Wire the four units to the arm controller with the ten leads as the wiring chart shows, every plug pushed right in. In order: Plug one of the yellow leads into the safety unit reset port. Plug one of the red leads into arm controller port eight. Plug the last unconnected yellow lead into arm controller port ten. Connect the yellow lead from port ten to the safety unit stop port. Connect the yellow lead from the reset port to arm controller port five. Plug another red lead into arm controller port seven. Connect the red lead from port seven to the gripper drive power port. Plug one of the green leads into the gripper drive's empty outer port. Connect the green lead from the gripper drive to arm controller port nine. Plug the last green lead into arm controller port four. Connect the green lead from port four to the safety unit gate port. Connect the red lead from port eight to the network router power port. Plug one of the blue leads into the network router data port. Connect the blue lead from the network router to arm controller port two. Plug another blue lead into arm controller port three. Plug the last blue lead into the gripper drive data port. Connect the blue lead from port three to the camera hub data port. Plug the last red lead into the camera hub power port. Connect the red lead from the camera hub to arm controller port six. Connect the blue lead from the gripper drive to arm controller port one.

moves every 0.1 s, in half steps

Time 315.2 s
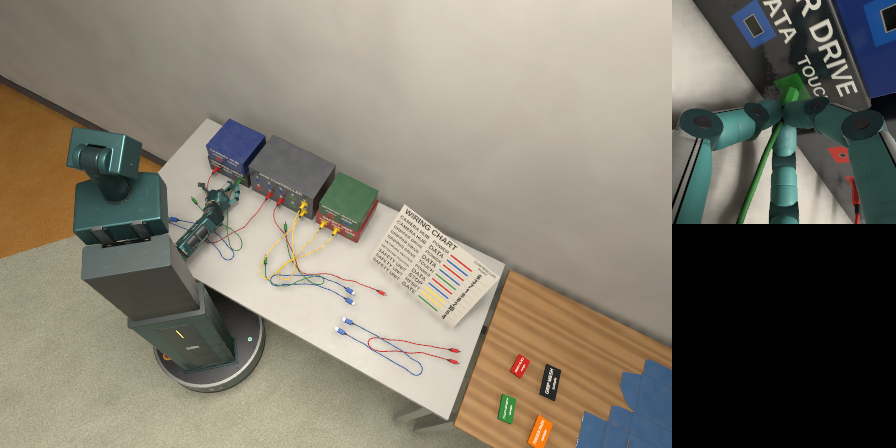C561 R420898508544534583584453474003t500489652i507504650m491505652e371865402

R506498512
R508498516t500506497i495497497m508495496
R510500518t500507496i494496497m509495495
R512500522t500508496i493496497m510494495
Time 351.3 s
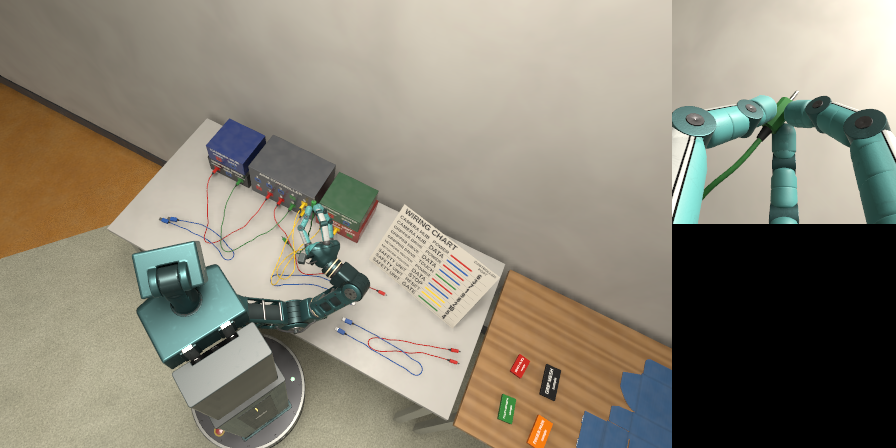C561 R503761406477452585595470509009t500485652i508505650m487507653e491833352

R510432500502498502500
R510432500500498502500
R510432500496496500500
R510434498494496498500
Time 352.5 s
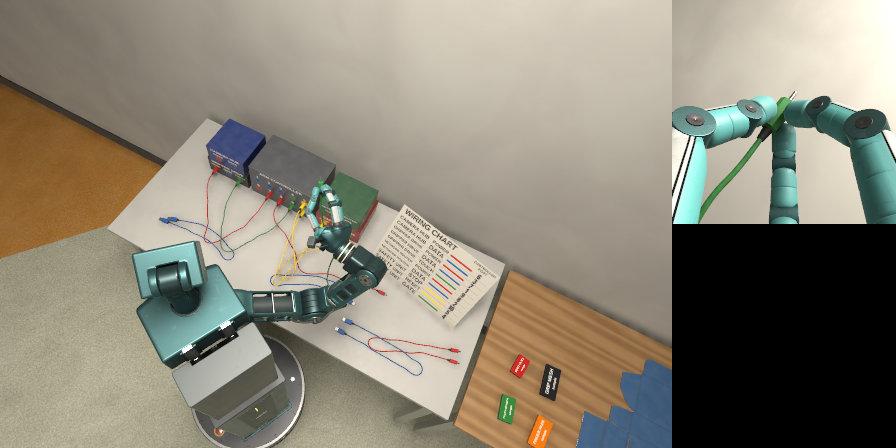C561 R506737406472457586594468514009t500485652i508505650m487507653e503812353

hold
hold
hold
hold
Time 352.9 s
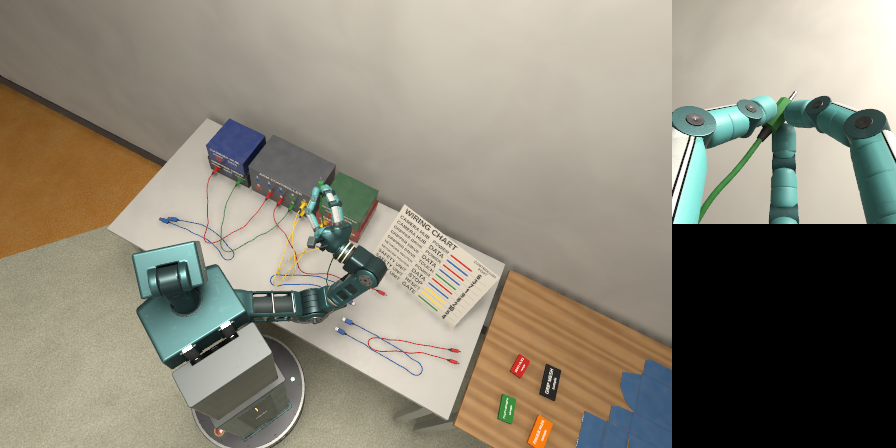C561 R506737406473456586594468514009t500485652i508505650m487507653e503812353

hold
hold
hold
hold
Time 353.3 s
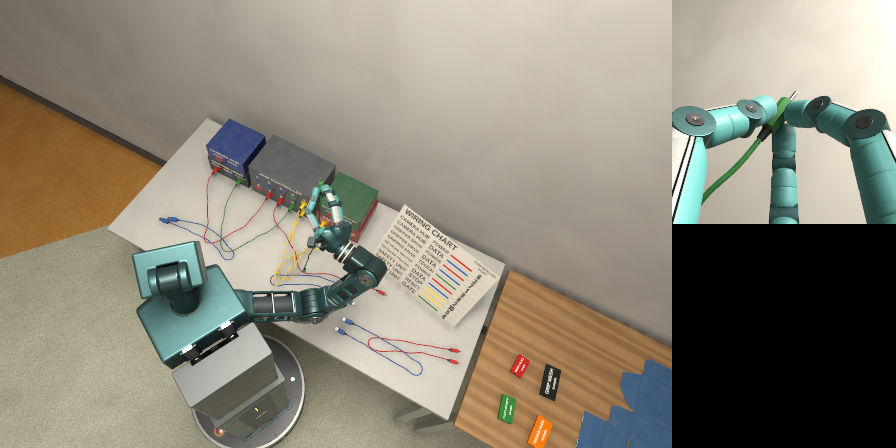C561 R506737406473456586594468514009t500485652i508505650m487507653e503812353

hold
hold
hold
hold
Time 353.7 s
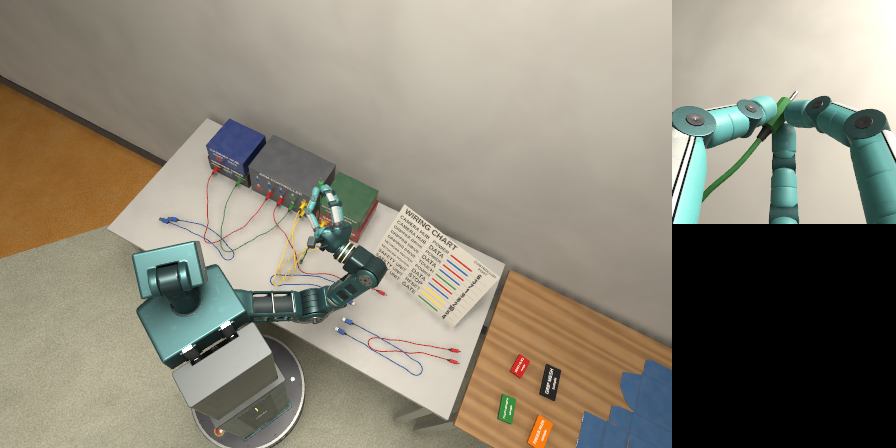C561 R506737406473456586594468514009t500485652i508505650m487507653e503812353

hold
hold
hold
hold
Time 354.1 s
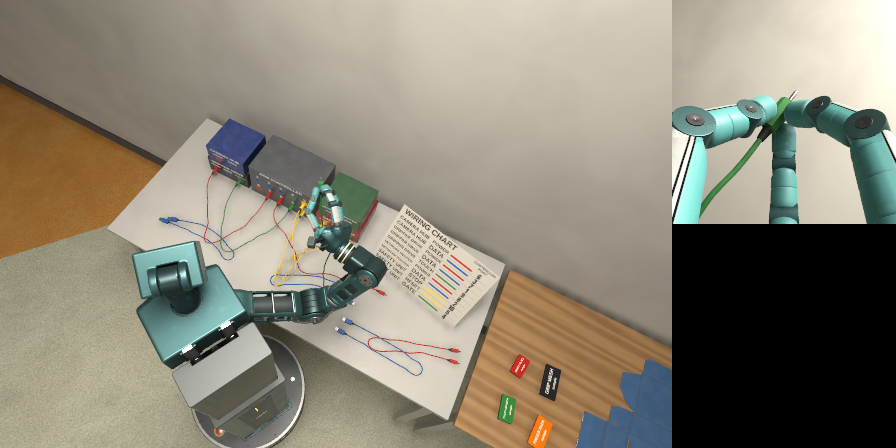C561 R506737406473456586594468514009t500485652i508505650m487507653e503812353

hold
hold
hold
hold
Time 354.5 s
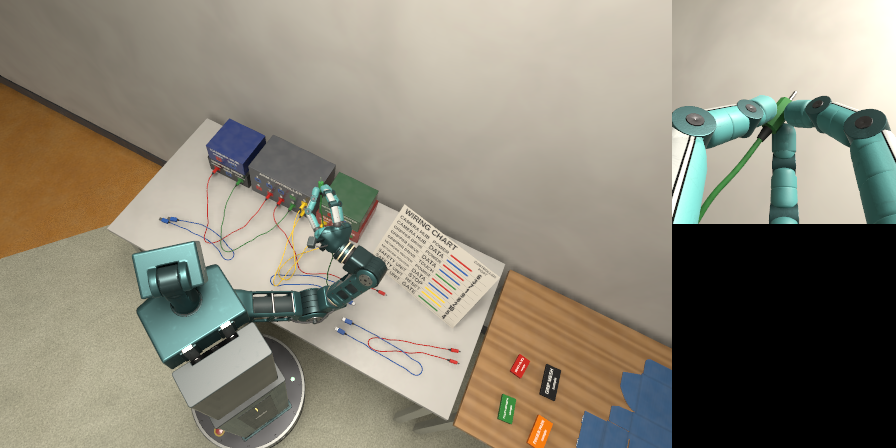C561 R506737406473456586594468514009t500485652i508505650m487507653e503812353

hold
hold
hold
hold
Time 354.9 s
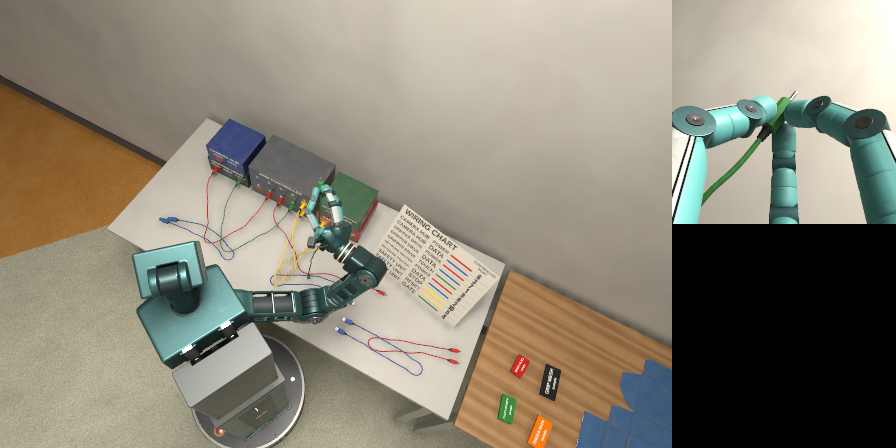C561 R506737406473456586594468514009t500485652i508505650m487507653e503812353

hold
hold
hold
hold
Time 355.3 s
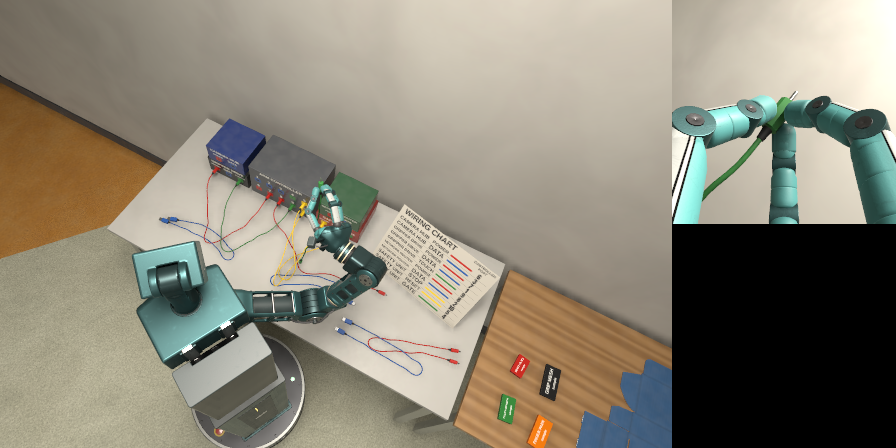C561 R506737406473456586594468514009t500485652i508505650m487507653e503812353

hold
hold
hold
hold
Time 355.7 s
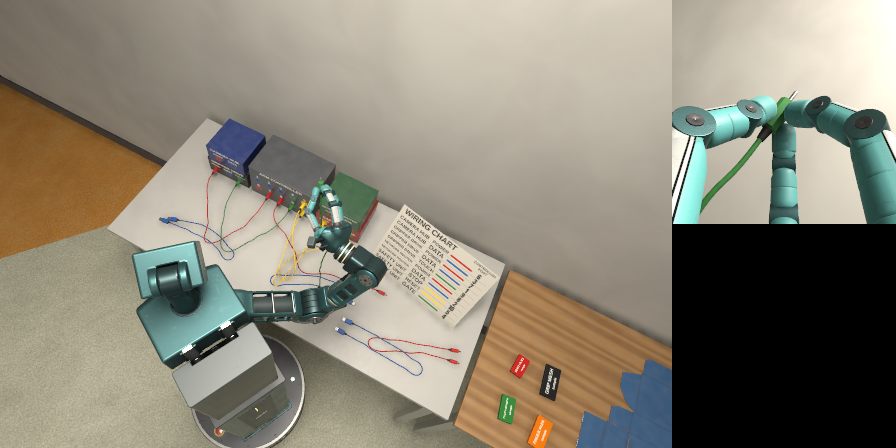C561 R506737406473456586594468514009t500485652i508505650m487507653e503812353

hold
hold
hold
hold
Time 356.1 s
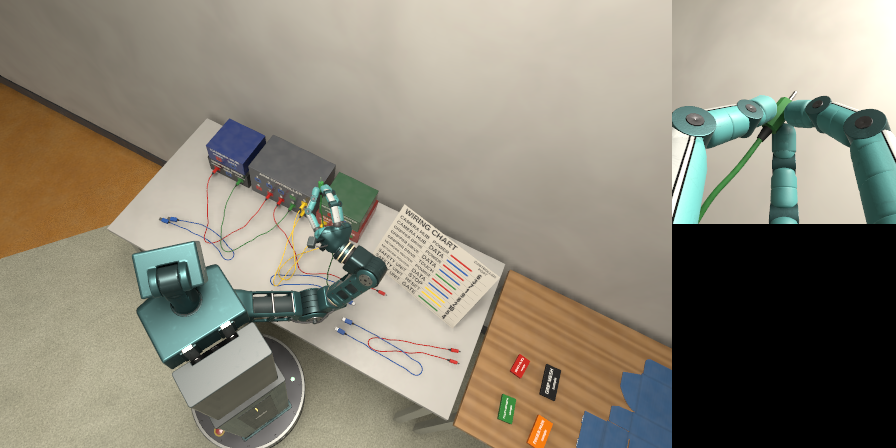C561 R506737406473456586594468514009t500485652i508505650m487507653e503812353

hold
hold
hold
hold
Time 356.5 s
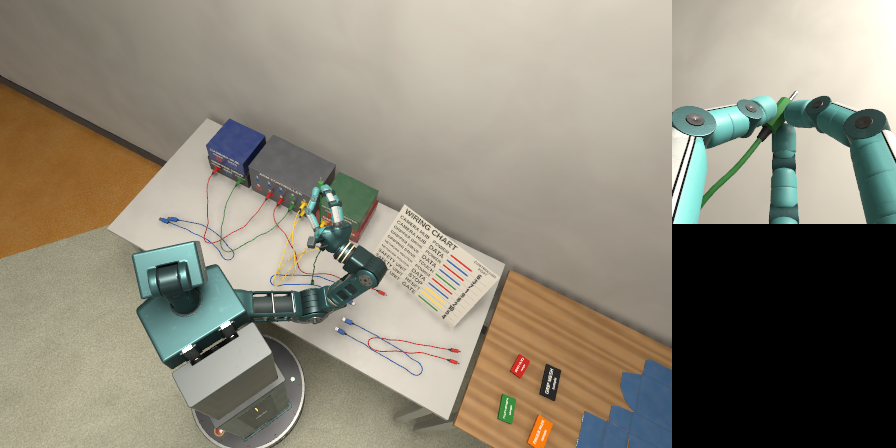C561 R506737406473456586594468514009t500485652i508505650m487507653e503812353

hold
hold
hold
hold
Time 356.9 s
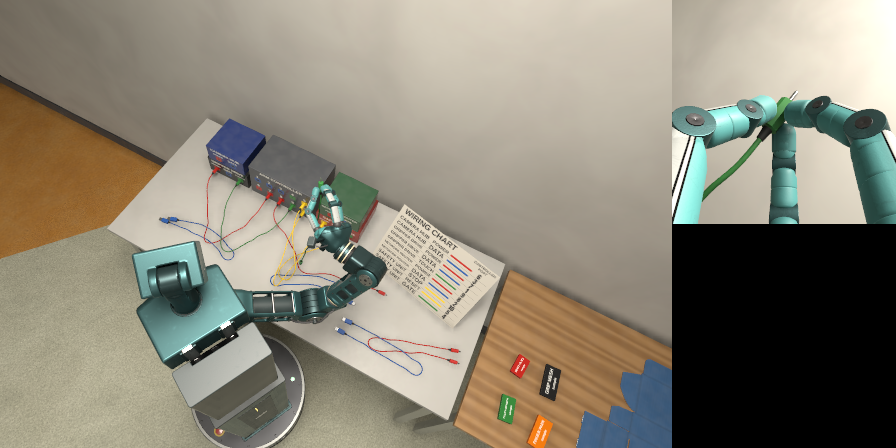C561 R506737406473456586594468514009t500485652i508505650m487507653e503812353

hold
hold
hold
hold
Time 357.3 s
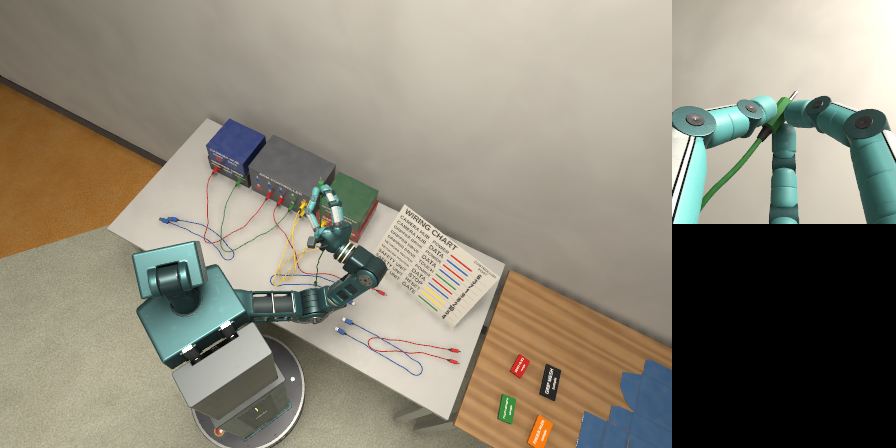C561 R506737406473456586594468514009t500485652i508505650m487507653e503812353

hold
hold
hold
hold
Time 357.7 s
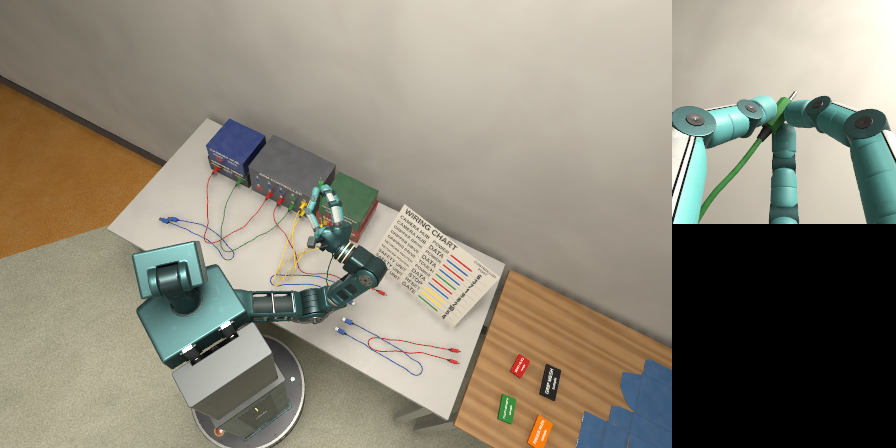C561 R506737406473456586594468514009t500485652i508505650m487507653e503812353

hold
hold
hold
hold
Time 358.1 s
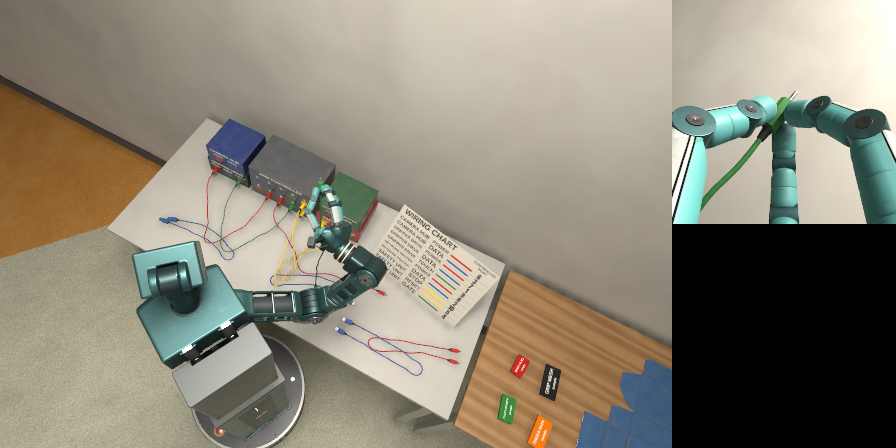C561 R506737406473456586594468514009t500485652i508505650m487507653e503812353

hold
hold
hold
hold
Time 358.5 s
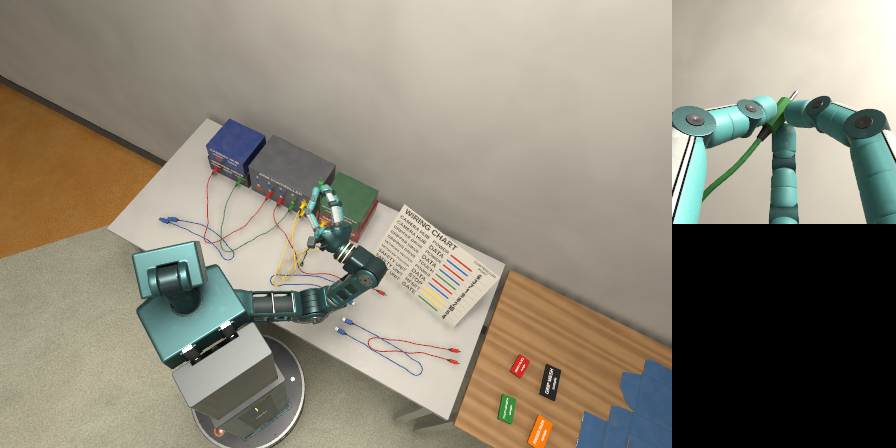C561 R506737406473456586594468514009t500485652i508505650m487507653e503812353

hold
hold
hold
hold
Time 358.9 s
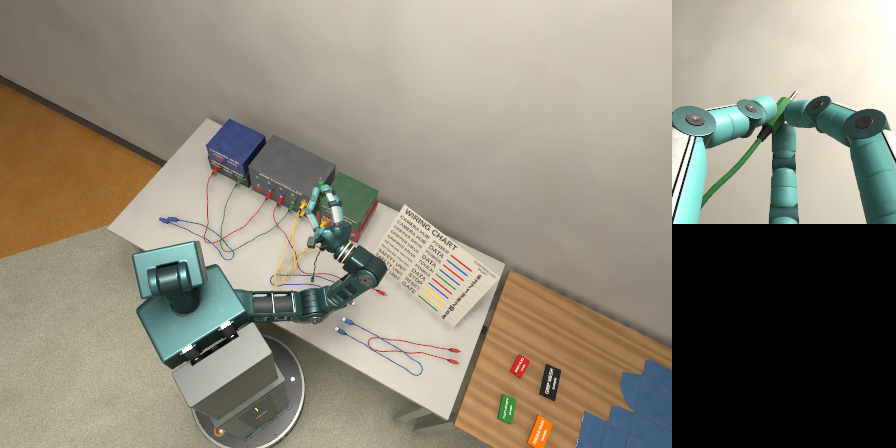C561 R506737406473456586594468514009t500485652i508505650m487507653e503812353

hold
hold
hold
hold
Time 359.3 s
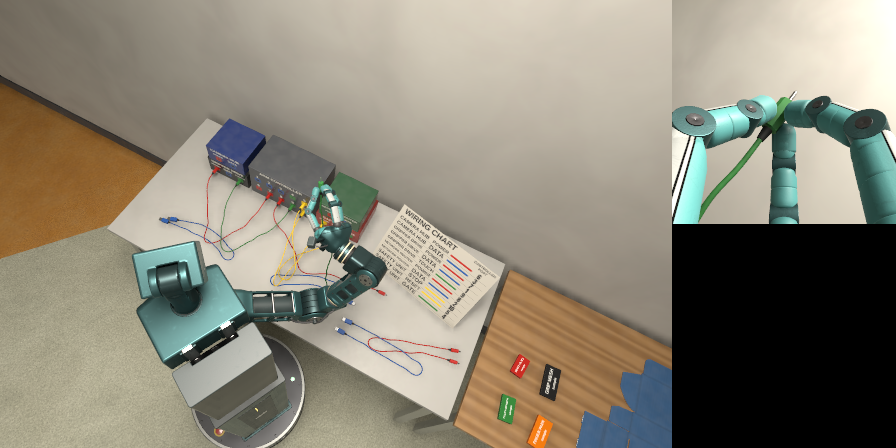C561 R506737406473456586594468514009t500485652i508505650m487507653e503812353

hold
hold
hold
Rt500505498m505498498
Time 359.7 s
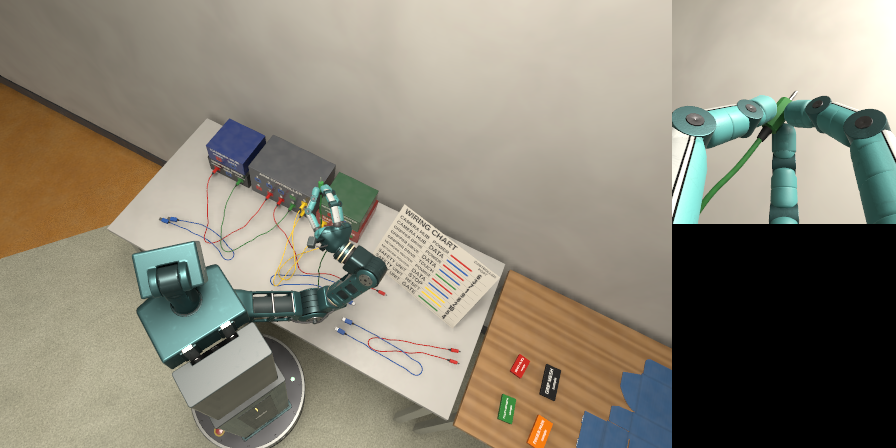C561 R506737406473456586594468514009t500485652i508505650m487507653e503812353

hold
hold
hold
hold
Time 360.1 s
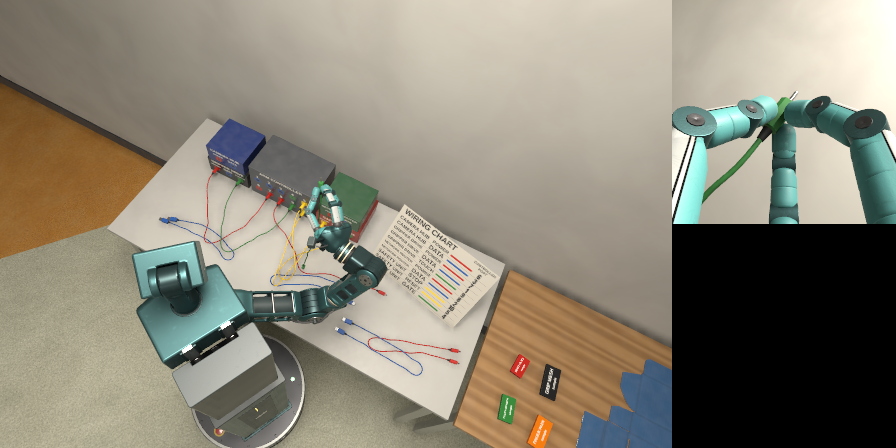C561 R506737406473456586594468514009t500485652i508505650m487507653e503812353

hold
hold
hold
hold
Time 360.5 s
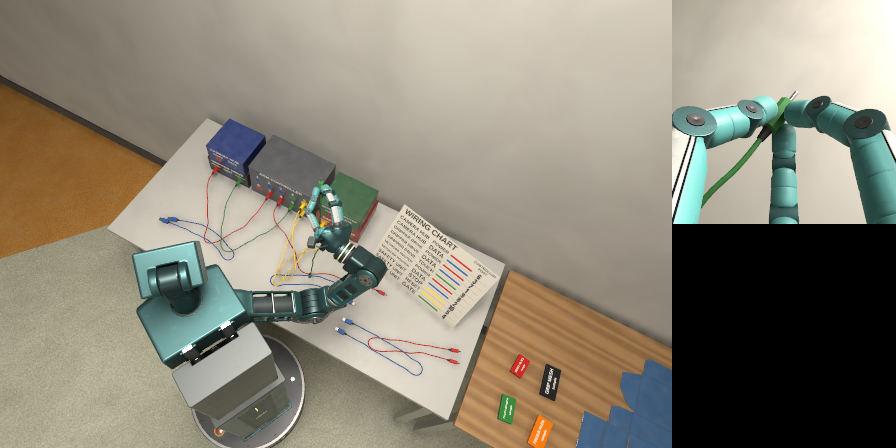C561 R506737406473456586594468514009t500485652i508505650m487507653e503812353

hold
hold
hold
hold
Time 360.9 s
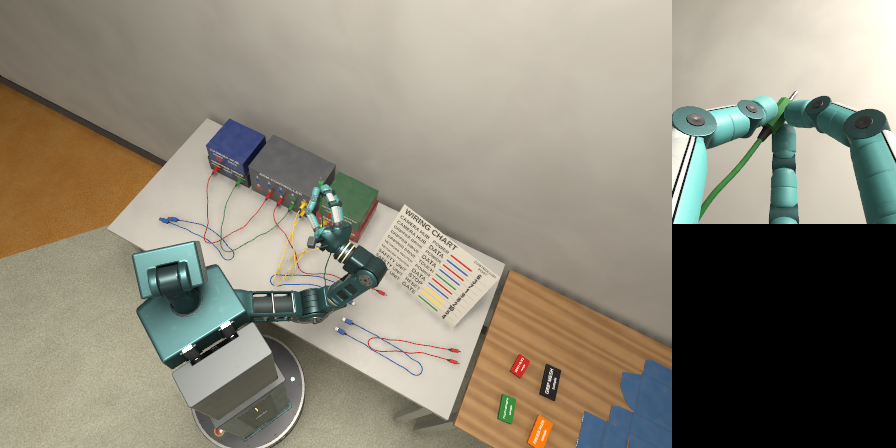C561 R506737406473456586594468514009t500485652i508505650m487507653e503812353

Rt500504498m506498497
Rm506498497
Rm506498497
Rm506498498
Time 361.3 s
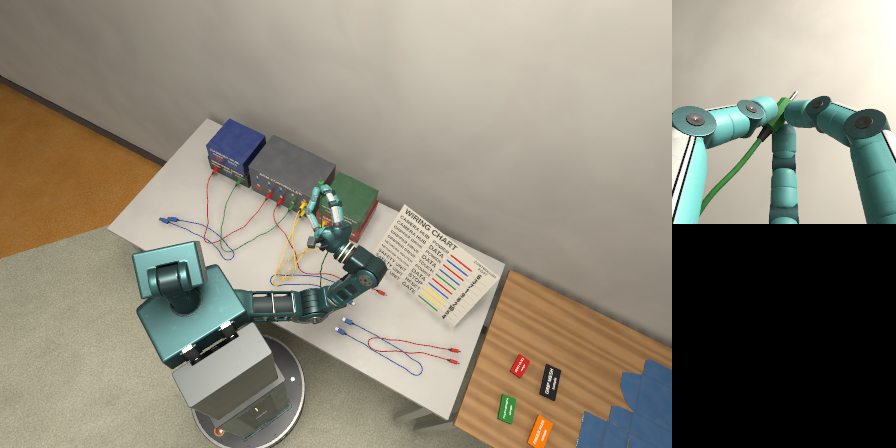C561 R506737406473456586594468514009t500485652i508505650m487507652e503812353

Rm506498498
Rm506498498
R500500500498500500500i501501500m506498497
R504500502494500498500t500503499m505499498
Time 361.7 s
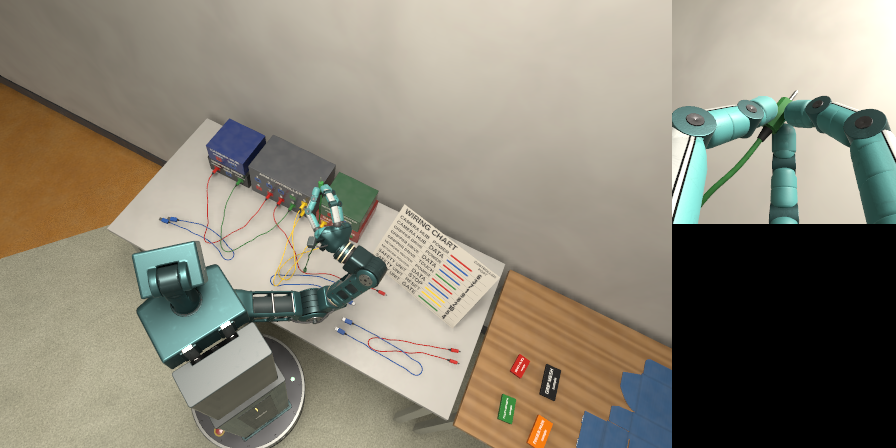C561 R506737406473457586594469514009t500485652i508505650m487507653e503812353

R510498506490500496500m505499498
R520492514488500494500m505499498
R530484519488502494500m505499498
R539480525492506496500m505499498
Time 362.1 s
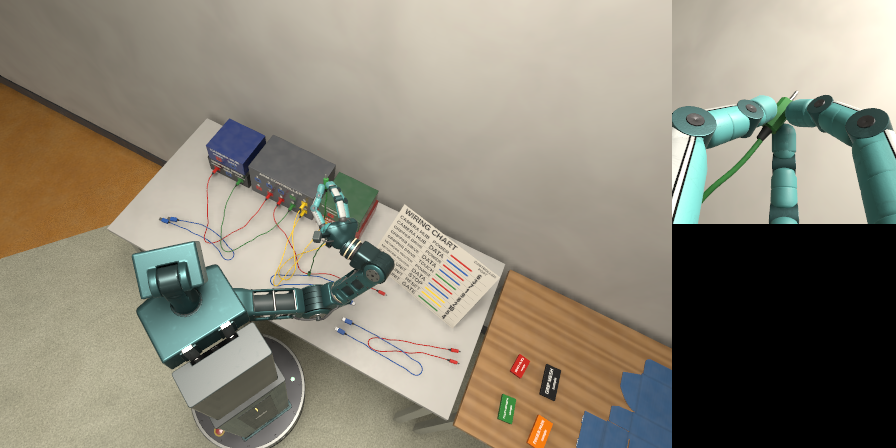C561 R511736408471465589593466517010t500485652i509505650m487507653e506804354

R541478527496510500500m505499498
R541480529500512502500m505499498
R543482529504514502500m505499498
R543484529506516502500m505499498
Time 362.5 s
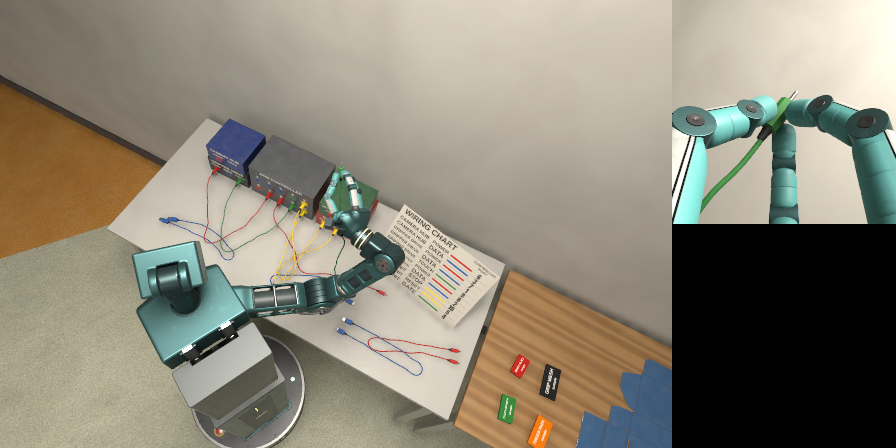C561 R520731415479465591594467509010t500485652i509505650m487507653e507796356

R543488529506518502500m505499498
R545492531506518502500m505499498
R545496531506518502500m505499498
R543502531506520502500m505499498
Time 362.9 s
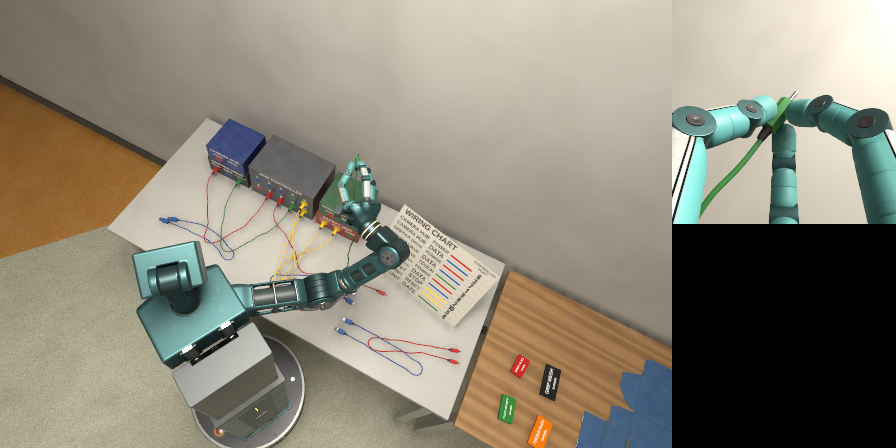C561 R530729422491461591595468496010t500485652i509505650m487507653e507794358

R541508529506520502500m505499498
R539512525504520502500m505499498
R537516523504520502500m505499498
R534520521504520502500m505499498
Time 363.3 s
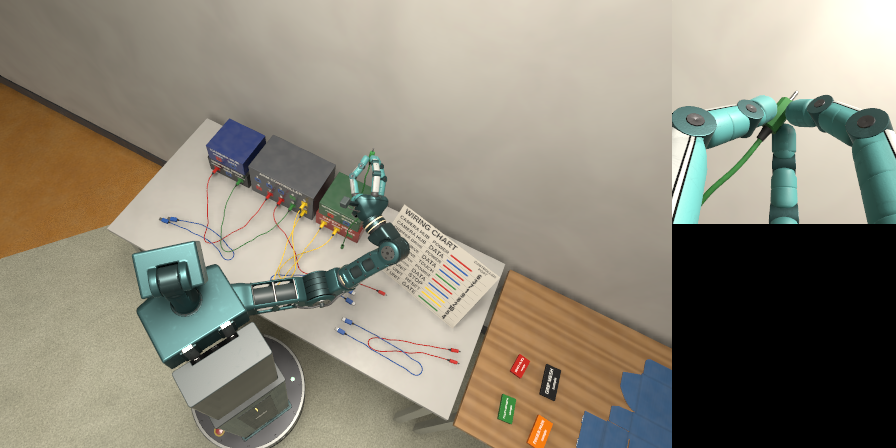C561 R539732427505457590593469481010t500485652i509505650m487507653e506796360

R532526521502518502500m505499498
R528530517500518500500m505499498
R524534513500518502500m506499498
R514528508500514502500m506499498
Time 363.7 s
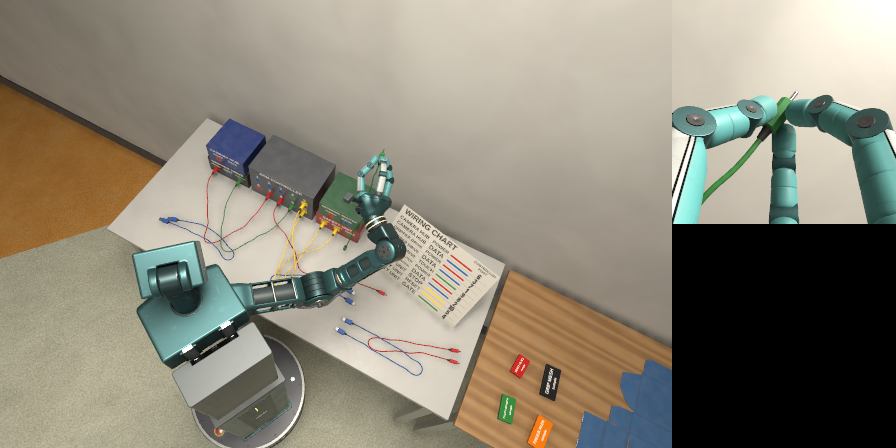C561 R546738431517456588590470468010t500485652i509505650m487507653e505802362

R506524504498510502500m506499497
R502520502498506500500m506499497
R500516502498504500500m506499497
R500518500498504502500m505499498
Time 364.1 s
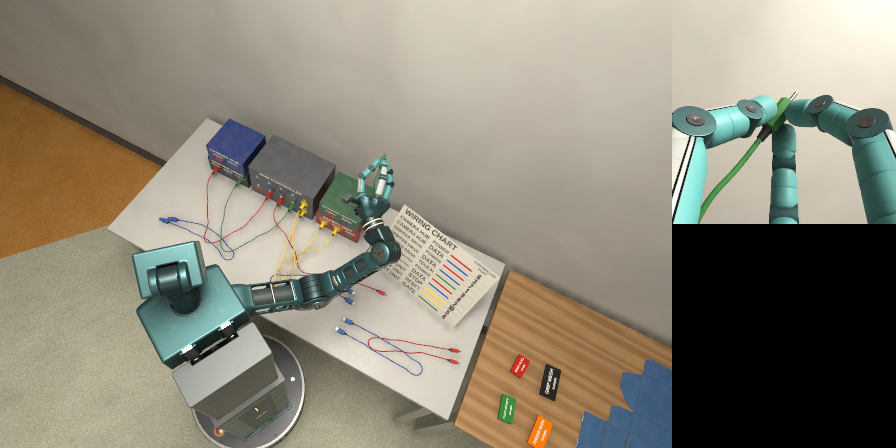C561 R547743432523458588588471463010t500485653i509505650m487507652e503807362

R496520498496504502500m505499498
R488530494494506502500m505499498
R478544490492506504500m505499498
R460558485486504506500m505499498
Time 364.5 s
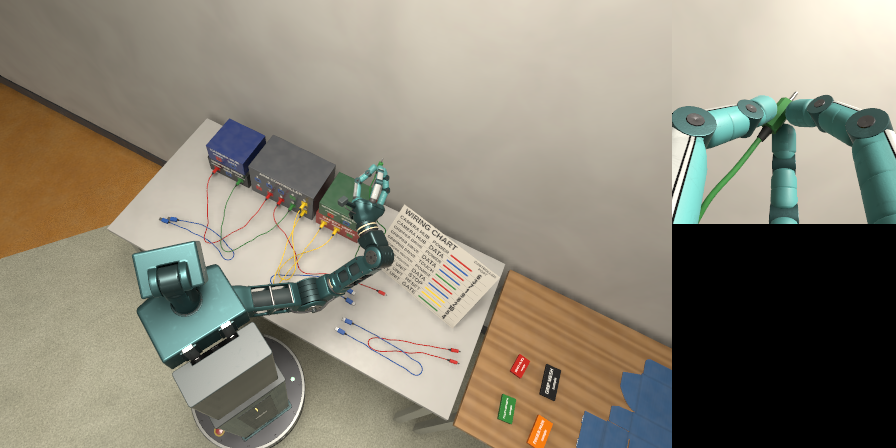C561 R545750431527462588587471461010t500485653i509505650m487507652e500814361

R444566479480502506500m505499498
R433570475478502506500m505499498
R429572476476502507500m505499498
R427574478474502505500t500504498m506499498
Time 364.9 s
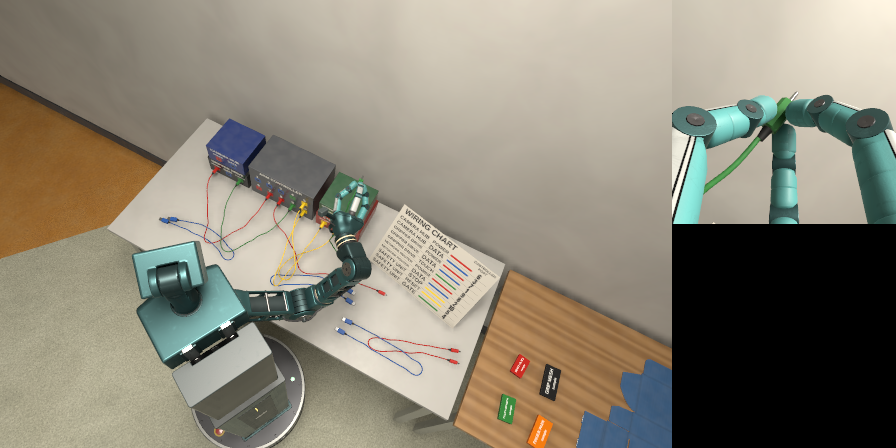C561 R532766426531478592588469463010t500485653i509505650m487507652e494828358

R432576482472502503500t500505498i499499500m506499498
R436580485472504505500i498499499m507498497
R438584489472506505500t500506497m508498496
R440586497474508503500m508498496
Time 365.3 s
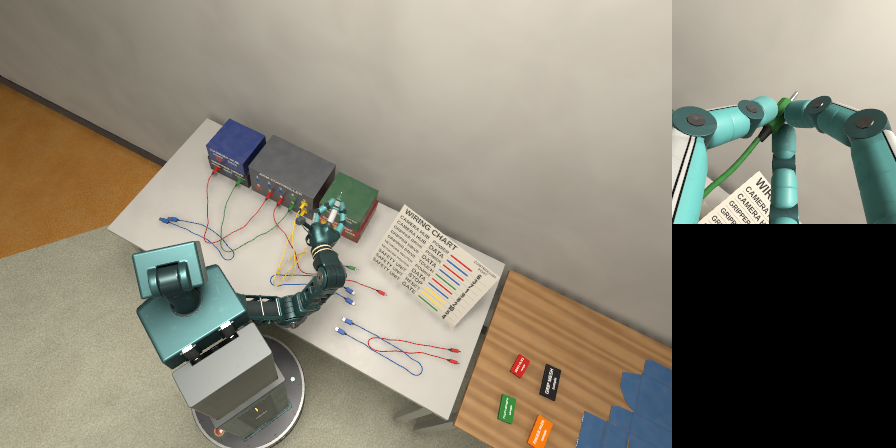C561 R517784423535498594587465466009t500486652i508505650m487507652e485838356

R440588505476510505500m508498497
R442586515480510504500m508498497
R443584523482508504500t500503499i501501501m506500498
R443584531484506506500t500502499i502501501m505500498
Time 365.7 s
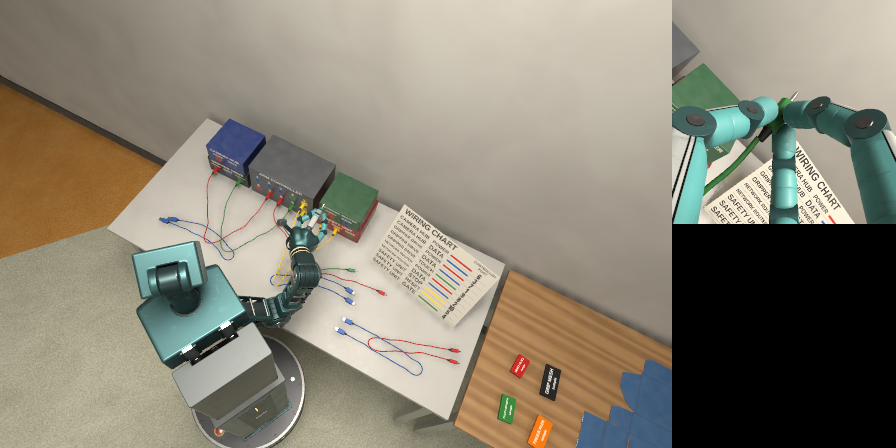C561 R505803425542513590586462465009t500486652i508504649m487507653e471849358

R443582537486504508500m506499498
R443578539488504508500m506499498
R443578541486502506500m506499498
R443578543484500506500m506499498
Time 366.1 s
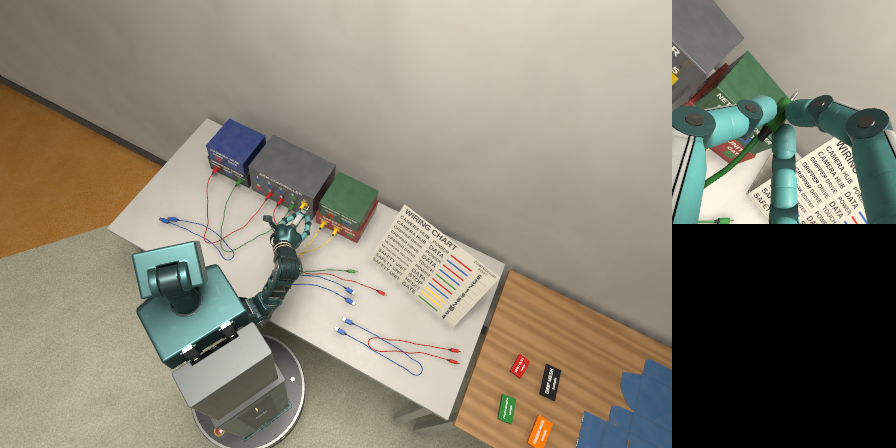C561 R494819433544523587587463466010t500485652i509505650m487507653e455858360

R443576543484498506500m506499498
R445578543482498506500m506499498
R449578545478498506500t500504498m506499497
R451578549476498507500t500505498i499499500m507499497
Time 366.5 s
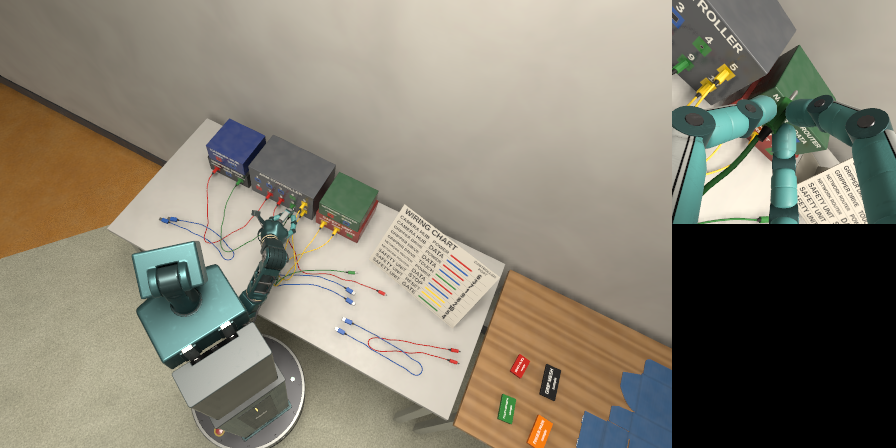C561 R481839443542538582589463472010t500485652i509505650m487507653e443861361

R455580553474496507500i498499499m507498497
R461578557472498507500t500506498m508498497
R469576563472500507500i498499499m508498497
R481572566476500505500m508498497
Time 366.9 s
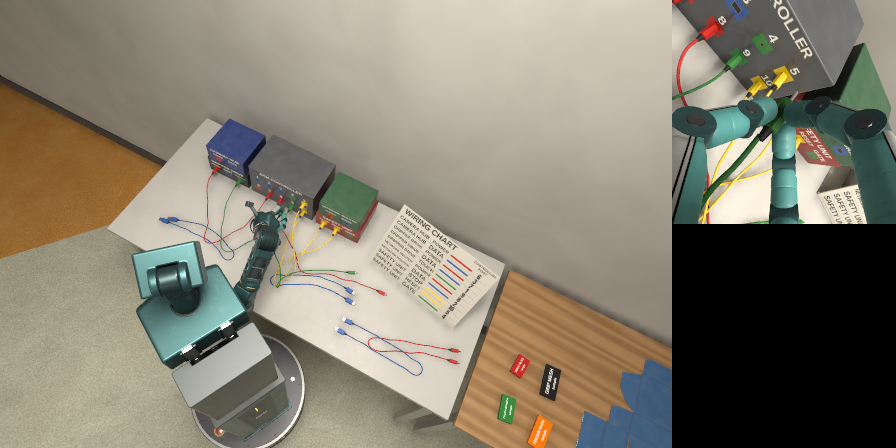C561 R472856456539556573590462480009t500486652i508504649m487507653e440860367

R491568566480502502500m508498497
R501560554486502502500m508498497
R509550542m508498496
R517544536498500500500m508498496
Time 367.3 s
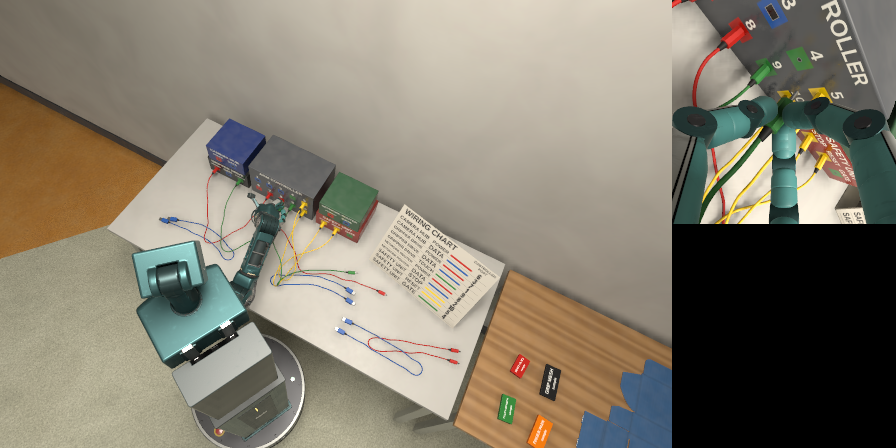C561 R472870468539564566591461484008t500486652i507504649m487507653e440857374

R519540534m508498496
R519532532m508498496
R517522528m508498497
R508510514m508498497
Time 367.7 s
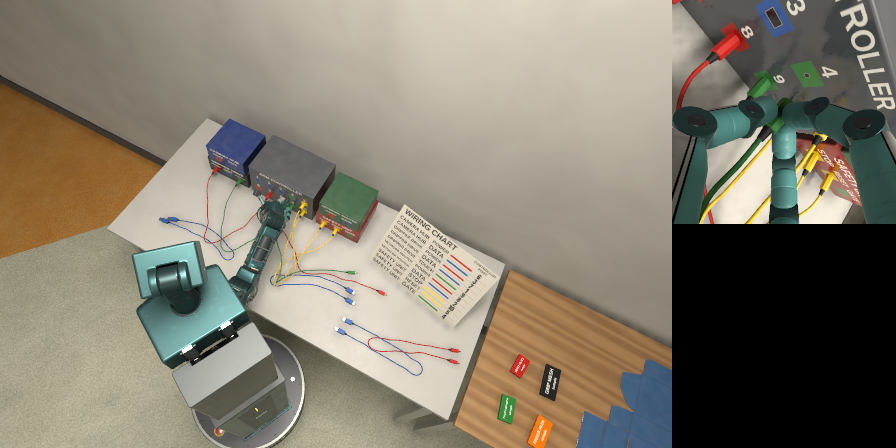C561 R476878475539564566591461484008t500486652i507504649m487507652e442855377

Rt499503498i502501501m506500498
R500498498i503502502m505500498
Rm506499498
Ri502501501m506499498
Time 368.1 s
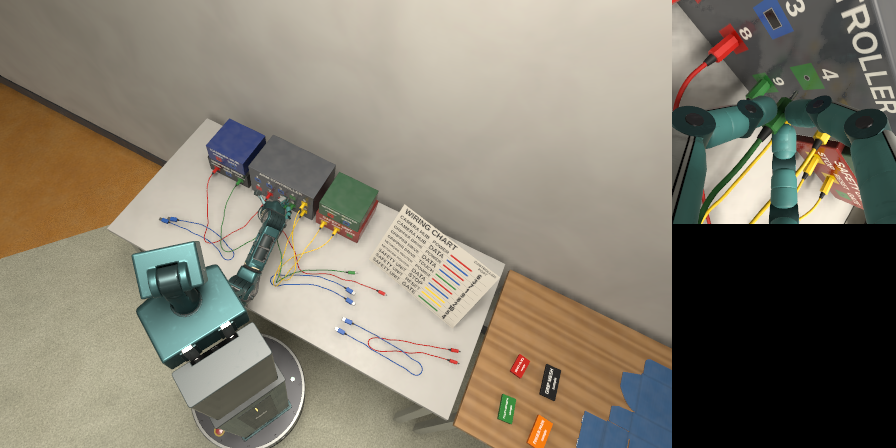C561 R476878475539564566591461484010t500485652i509505651m487507653e442855378

Rt500503499m506499498
R502500504t500504499i499499499m507499497
R508500514498502502500t500506498i497498498m509498496
R512500522496502502500m509498496
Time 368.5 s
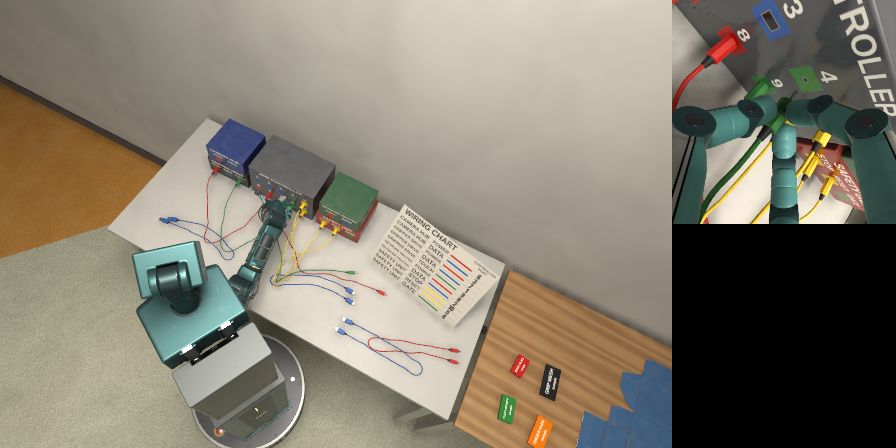C561 R477878476539564566591462483010t500485652i509505650m488507653e443854379

R510500520496500502500m509498496
R508500514m509498496
R506500510m508498496
R504500508m508498497
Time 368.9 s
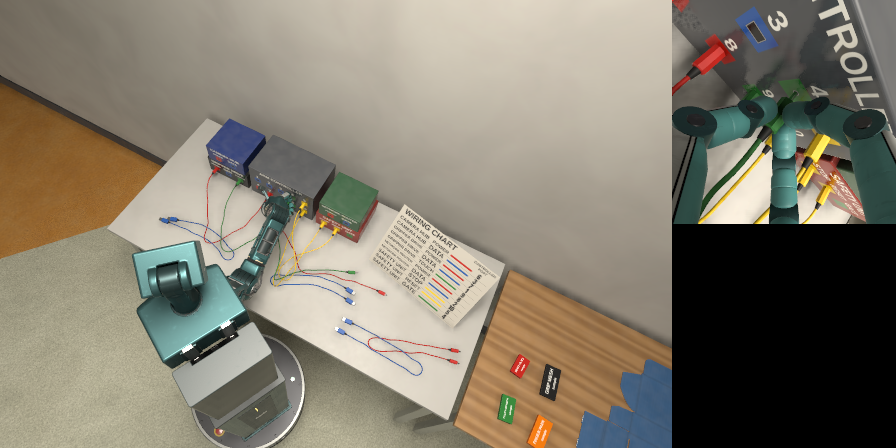C561 R479878480539566564591462484008t500485652i507504649m488507652e445852383

R504498508m508498497
R504498508m508498496
R506500510t499506497i499499500m510497496
R506502510t499507497i497498499m511497495
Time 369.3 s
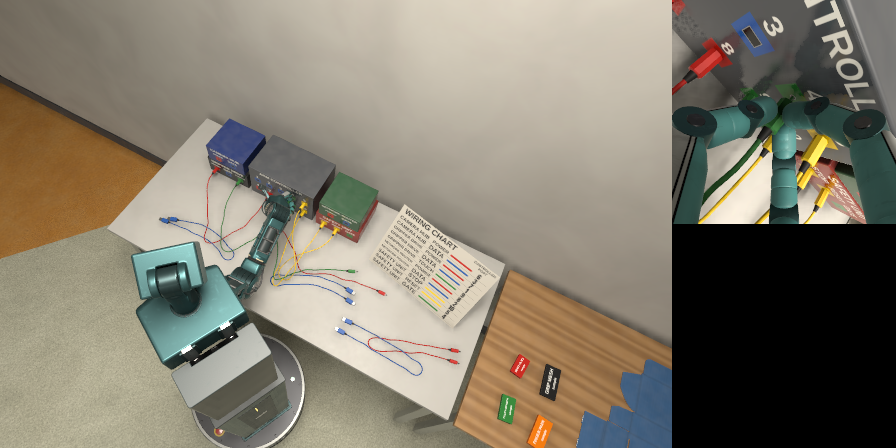C561 R479878481538566564591462484008t500485652i507504649m488507652e445851384

Rt499509496i496498498m512496494
Ri496498497m514495493
Rt499510495i496498497m515495493
Ri497498498m514495493
Rm514495493
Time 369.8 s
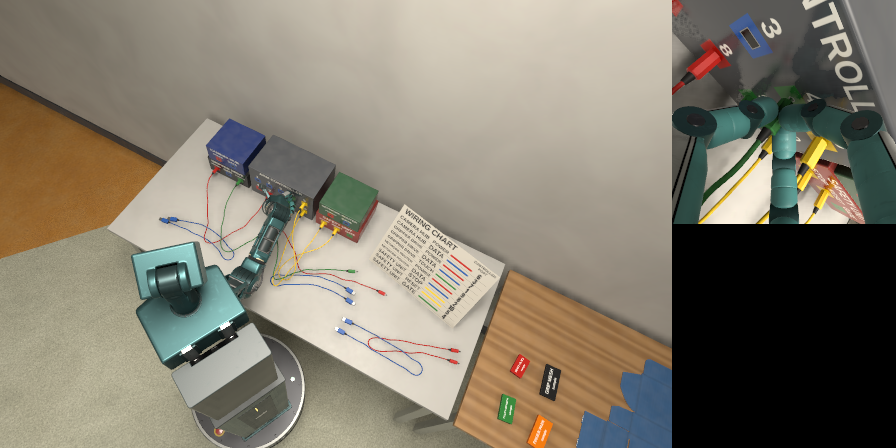C561 R479878481538566564591462484005t500486652i505503648m488507652e446851384

R502500504i498499499m513495493
R502500502t500507497i499499500m509497496
Rt500502499i499500500m503499499
Rt500499500i501500500m499500500
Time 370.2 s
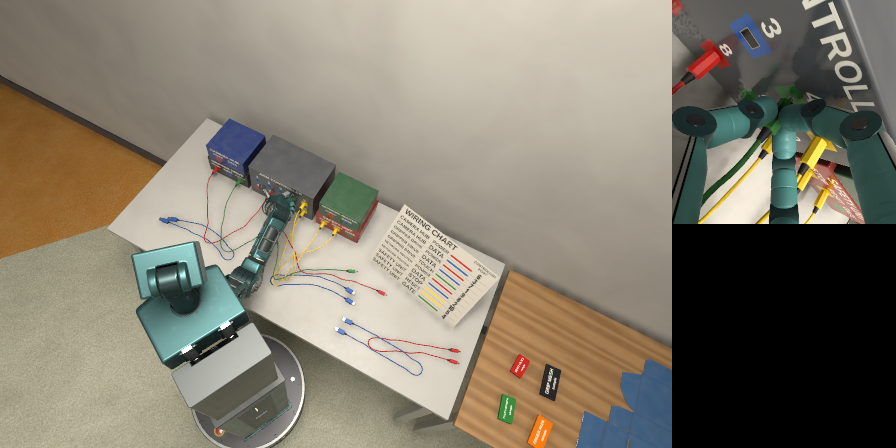C561 R479878481538566564591462484006t500485652i504503648m487507653e445851384

Rt500499500i502501500m499501500
Rt500498500i503502500m499501500
Rm499501499
hold
hold
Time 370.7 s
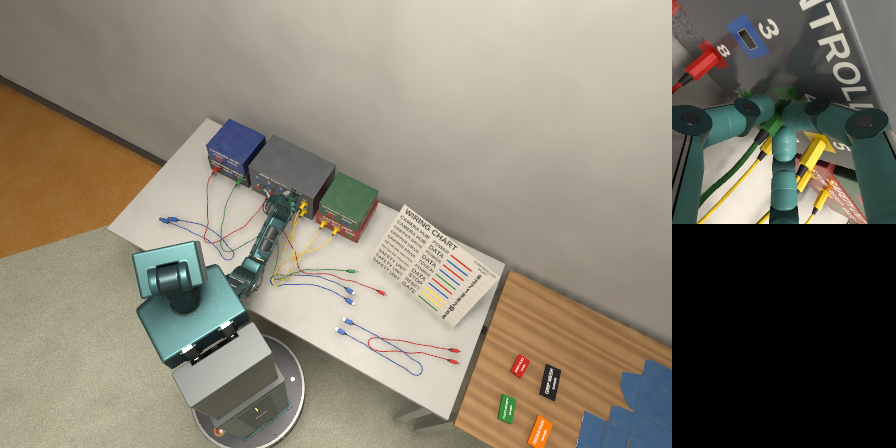C561 R480878482539566564591462484011t500483652i507504648m486508652e446851384

R498500498502500498500
R496504492514498492500
R492506486526496487500i501501501
R490506482530496485500i503502502m499500501
